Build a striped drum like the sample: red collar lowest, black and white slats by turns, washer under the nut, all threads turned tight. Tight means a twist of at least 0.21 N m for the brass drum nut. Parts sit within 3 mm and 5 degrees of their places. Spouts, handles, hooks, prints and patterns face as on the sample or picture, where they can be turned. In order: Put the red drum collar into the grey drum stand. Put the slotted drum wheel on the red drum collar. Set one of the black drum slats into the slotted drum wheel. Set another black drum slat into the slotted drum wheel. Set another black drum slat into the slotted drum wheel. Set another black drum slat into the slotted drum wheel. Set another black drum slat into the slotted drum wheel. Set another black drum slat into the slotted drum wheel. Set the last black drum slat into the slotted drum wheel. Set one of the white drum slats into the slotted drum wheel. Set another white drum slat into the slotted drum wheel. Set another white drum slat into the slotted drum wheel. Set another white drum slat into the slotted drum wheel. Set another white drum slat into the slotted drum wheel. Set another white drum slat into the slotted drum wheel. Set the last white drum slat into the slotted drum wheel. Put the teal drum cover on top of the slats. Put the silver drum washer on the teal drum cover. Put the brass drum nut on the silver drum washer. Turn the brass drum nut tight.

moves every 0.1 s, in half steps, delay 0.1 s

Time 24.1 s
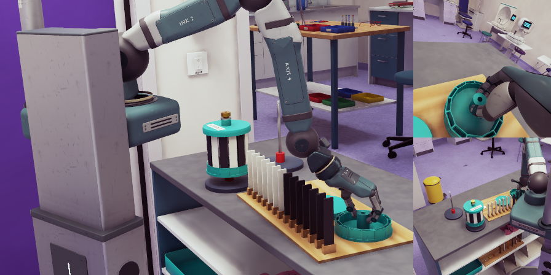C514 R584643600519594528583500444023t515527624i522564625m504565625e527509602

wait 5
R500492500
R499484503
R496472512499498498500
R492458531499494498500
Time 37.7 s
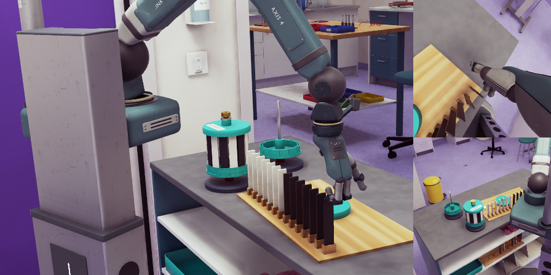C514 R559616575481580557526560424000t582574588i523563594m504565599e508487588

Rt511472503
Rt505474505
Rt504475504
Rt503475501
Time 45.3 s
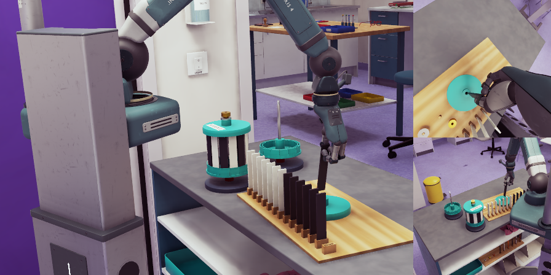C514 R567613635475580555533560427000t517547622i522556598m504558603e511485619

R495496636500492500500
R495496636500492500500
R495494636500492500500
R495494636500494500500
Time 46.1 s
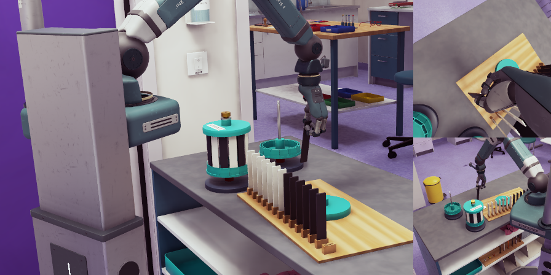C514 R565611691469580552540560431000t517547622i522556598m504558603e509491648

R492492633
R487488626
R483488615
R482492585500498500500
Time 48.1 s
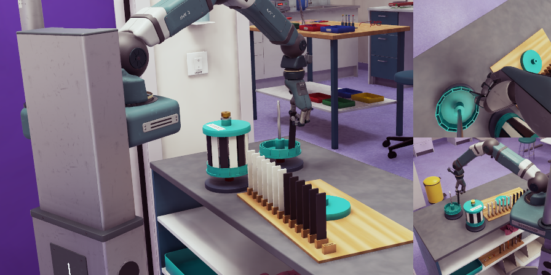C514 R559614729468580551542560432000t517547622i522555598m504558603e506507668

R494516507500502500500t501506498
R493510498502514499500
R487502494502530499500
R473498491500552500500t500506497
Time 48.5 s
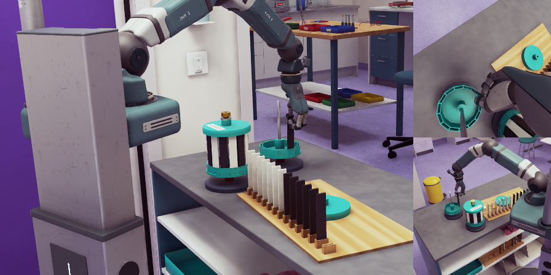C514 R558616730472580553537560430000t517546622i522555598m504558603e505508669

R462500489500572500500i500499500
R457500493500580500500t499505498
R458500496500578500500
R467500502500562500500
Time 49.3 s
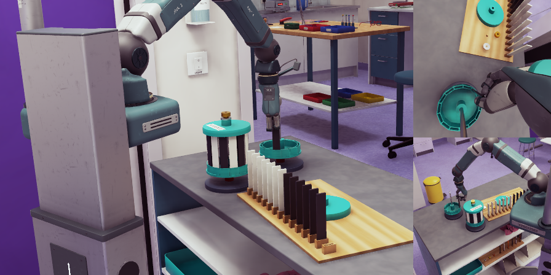C514 R548616729516580558478560423000t516546622i522555598m504558603e498499671

hold
R500500500
Rt499491503m500499500
hold
Rt499491503
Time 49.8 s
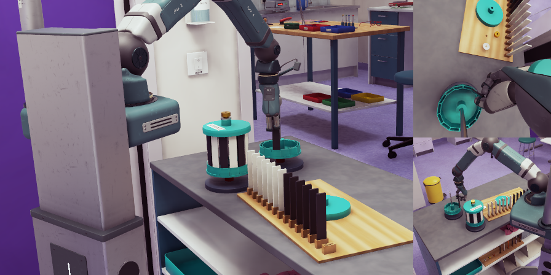C514 R548616729516580558478560423000t516544622i522555598m504558603e498499671

Rt499493502m500501500
R500500500t499498500i500501500m500501500
Rt500501499
Rt500503499
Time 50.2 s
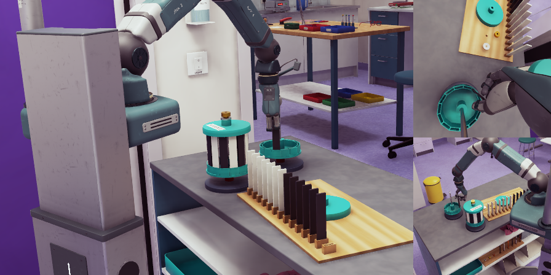C514 R548616729516580558478560423007t515535625i522555598m504558603e498499671

hold
hold
hold
hold
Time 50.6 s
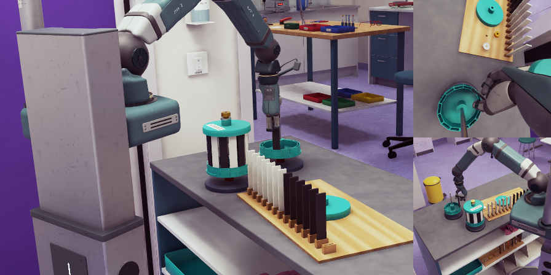C514 R548616729516580558478560423004t515537624i522555598m504558603e498499671

hold
R500484500
R500466500
R504448499500498500500
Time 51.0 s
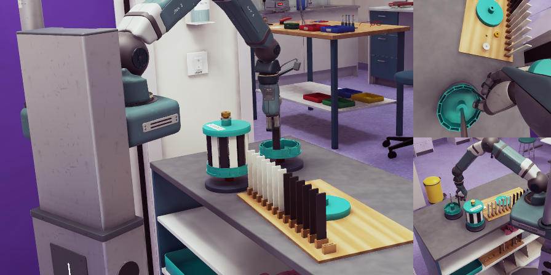C514 R548615729516580558478560423004t515538624i522555598m504558603e497499670

R508442497500496500500
R516448492500494500500
R522460483500490500500
R523474458500486500500
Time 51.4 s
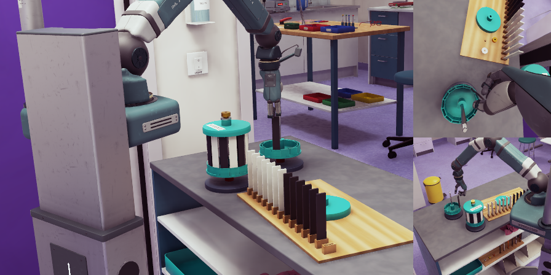C514 R549604728515580558480560423004t515538624i522555598m504558603e496493667

R520488427500482500500
R515500396500480500500
R513506378500478500500
R512510370500478500500
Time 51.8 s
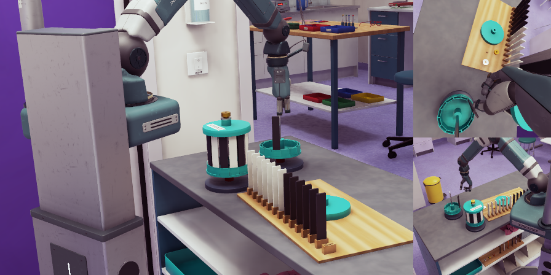C514 R553601715508580560490560421004t515538624i522555598m504558603e497487659

R510514371500480500500
R508516371500482500500
R506516372498484501500
R505516370498484501500
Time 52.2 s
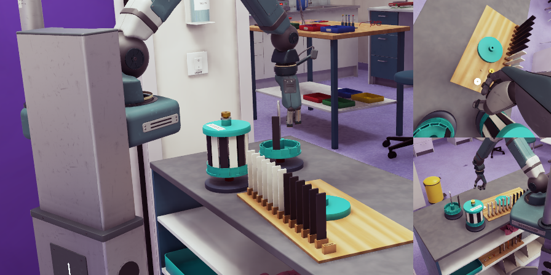C514 R555604688500580561502561420004t515538624i522555598m504558603e499481646

R505516370500486500500
R506518372500488500500
R506518372500488500500
R505516370500490500500
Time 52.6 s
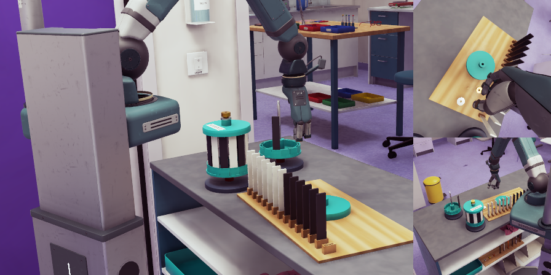C514 R556607661493580560510560421004t515538624i522555598m504558603e501478634

R503516371501490502500
R505516370500492500500
R503518371500492500500
R504516373500492500500
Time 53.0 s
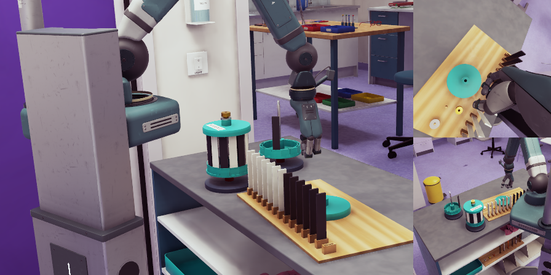C514 R557610634489580559516560422004t515538624i522555598m504558603e505478620

R505516370500490500500
R505516370500490500500
R502514371500490500500
R500508379500490500500
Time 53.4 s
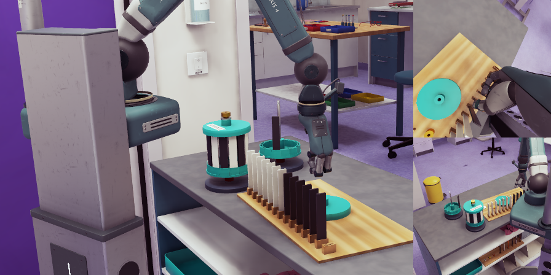C514 R557614607485580558521560423004t515538624i522555598m504558603e507481606

R497506393500490500500
R497506422500492500500
R497508452
R499506479
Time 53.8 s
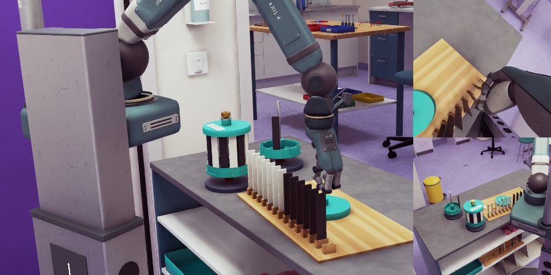C514 R556615585480580557526560425004t515538624i522555598m504558603e507484594

hold
hold
hold
R502512499
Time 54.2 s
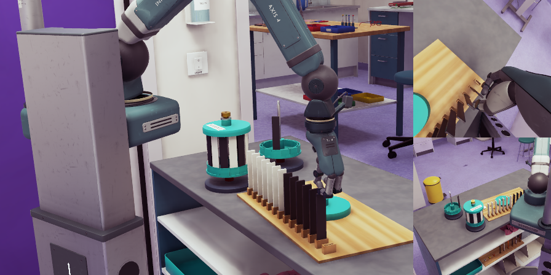C514 R556616583480580557526560425004t515538624i522555598m504558603e507485592

R501524497
R499536498500498500500
R500540500
R499538503
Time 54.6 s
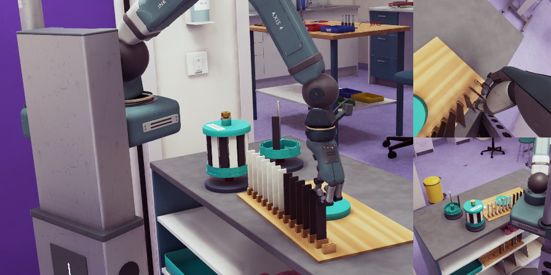C514 R556622582480580557527560425004t515538624i522555598m504558603e510488591

R500530504
R499516503
hold
hold
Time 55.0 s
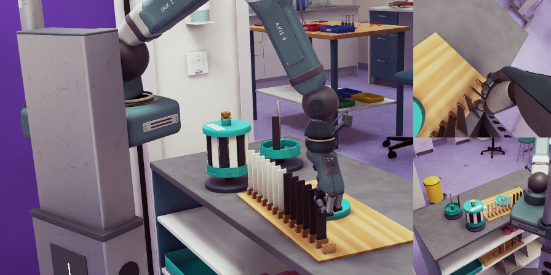C514 R556627583480580557527560425004t515538624i522555598m504558603e513492590

hold
Rt502509497
hold
Rt502509497
Rt502509496
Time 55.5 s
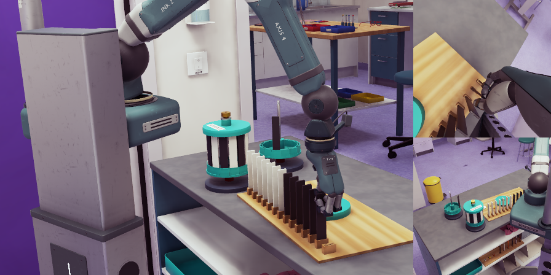C514 R556627583480580557527560425000t516543623i522555598m504558603e513492590

Rt501509496
Rt501509496
Rt501509496i500499500
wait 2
R500490500t501506497
R501480502
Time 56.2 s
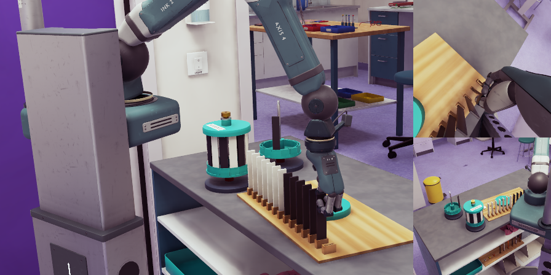C514 R556627583480580557527560425000t517548620i522556598m504559603e513492590

R503468501
R511462502
R534466506
R552476515t502506497
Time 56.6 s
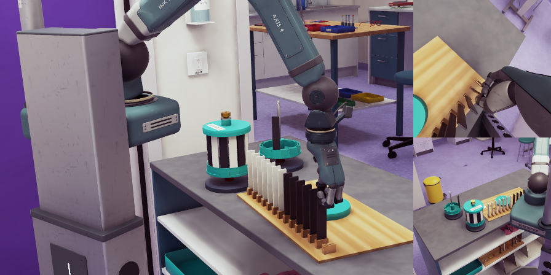C514 R557621583480580557527560425000t517548620i522556598m504559603e510488592

R554484536
R542488561
R526490593500498500500
R515488616500494500500
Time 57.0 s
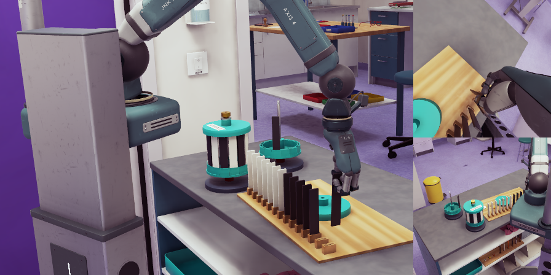C514 R567617590480580557527560425000t518548620i522556598m504559603e513489597

R507488629500492500500
R504490631500490500500
R499490630500490500500
R495490632500490500500
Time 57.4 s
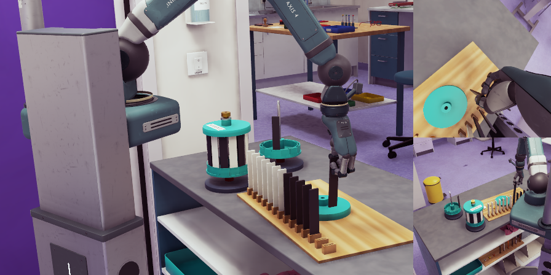C514 R569615615477580556531560426000t518548620i522556598m504559603e513487610

R493490631500490500500
R493490631500490500500
R493490631500490500500
R492490629500490500500
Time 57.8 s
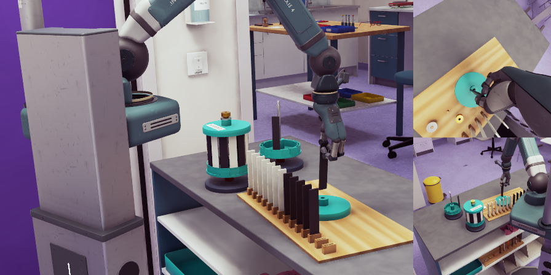C514 R568613642473580554536560429000t518548620i522556598m504559603e512486625

R492492629502490499500
R490490629502492499500
R490492629500492500500
R493490631500494500500
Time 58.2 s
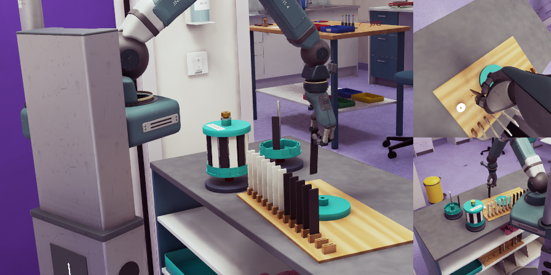C514 R566611669469580552541560431000t518548620i522556598m504559603e510487638

R493490631502494499500
R492490629
R492492629500496500500
R492492629
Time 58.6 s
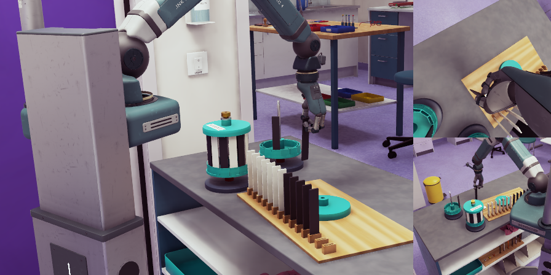C514 R564609696467580550544560433000t518548620i522556598m504559603e508492651

R494494624
R494494611
R491498580502498499500
R488502549502496499500
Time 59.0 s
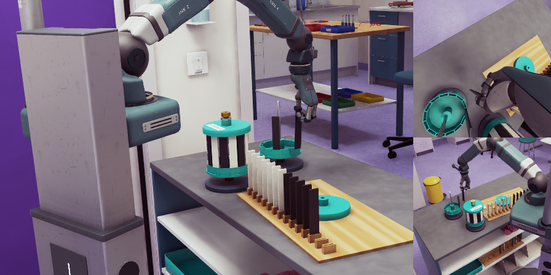C514 R562608722466580550544560433000t518548620i522556598m504559603e507502664

R491502522
R498500507
hold
hold
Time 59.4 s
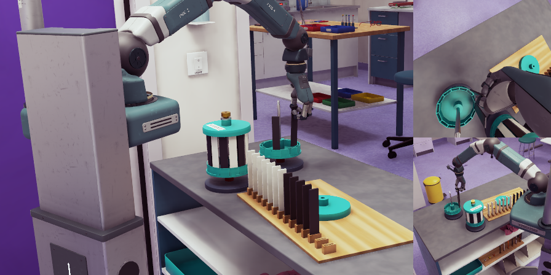C514 R561608728466580549546560434000t518548620i522556598m504559603e506505667

R496506506
R492512514
R493510511
R498506505
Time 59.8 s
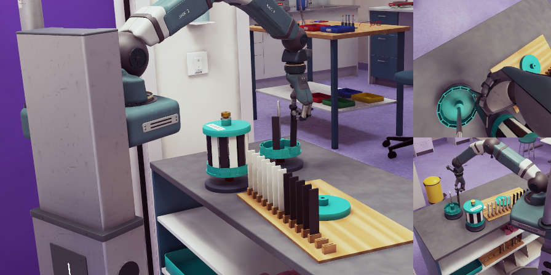C514 R560609730466580549546560435000t518548620i522556598m504559603e506506668

R500506500
R500510500
R500514500
R499516503
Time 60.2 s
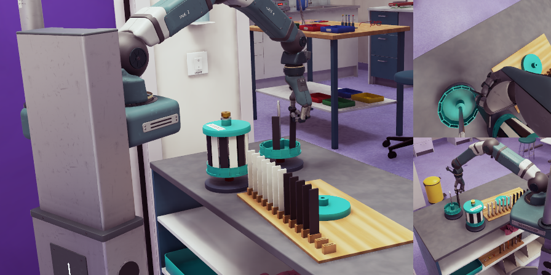C514 R560611730466580549546560435000t518548620i522556598m504559603e506507668

R495514504
R492514507
R494516507
R499516503
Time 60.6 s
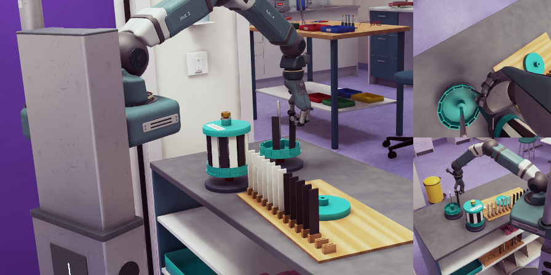C514 R559614731466580549546560435000t518548620i522556598m504559603e506509669

R497510497500508500500
R491502493500520500500
R479500491500540500500
R472500487500556500500t502506498
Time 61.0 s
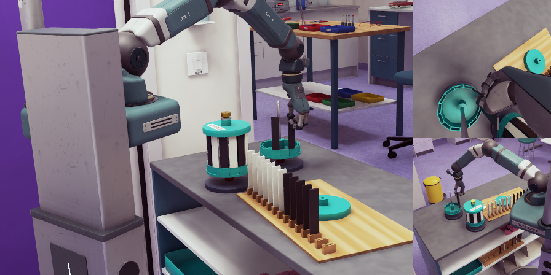C514 R558616731469580551542560432000t518549620i522556598m504559603e506509670

R466500489500568500500t503506498
R463500492500572500500
R463500497500570500500t503505497
R467500502500562500500
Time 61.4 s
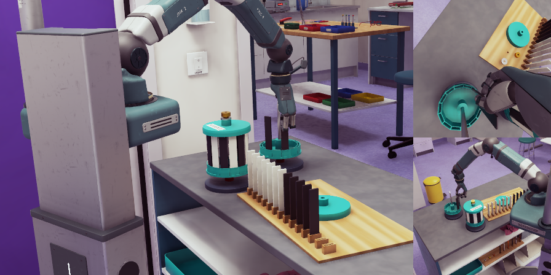C514 R553616729495580560508560421000t519549620i522556598m504559603e501502669

R475502503500546500500
R486500503500530500500
R494500500498516501500
R498500501
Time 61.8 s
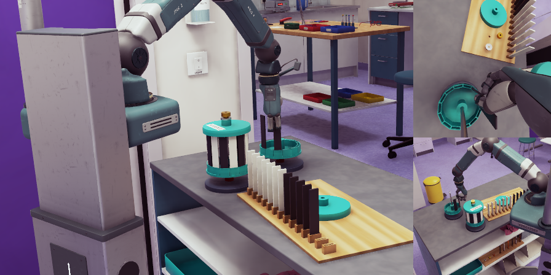C514 R548616729515579559480561423000t520548619i522556598m504559603e498500671

hold
hold
hold
hold
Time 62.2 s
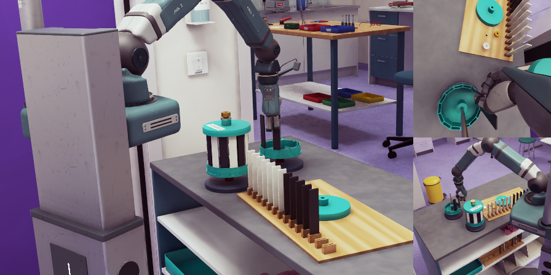C514 R548616729517580558478560423000t521549619i522556598m504559603e498500671

hold
hold
hold
Rt499492503
